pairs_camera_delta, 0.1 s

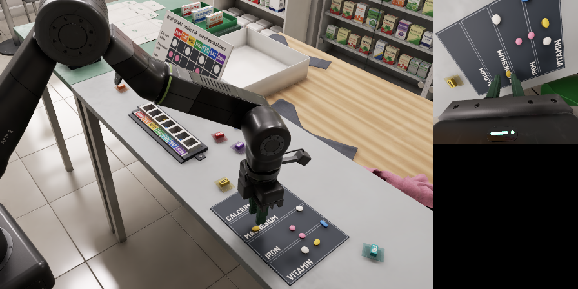R 89 151 882, 0 77 64, 37 60 -71, 22. Base. Camera 729, -1 -77 -64

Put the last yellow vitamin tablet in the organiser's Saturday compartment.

position x=+3 y=+5 z=-3 rotation rx=-0.3 ry=-0.2 rz=-0.4
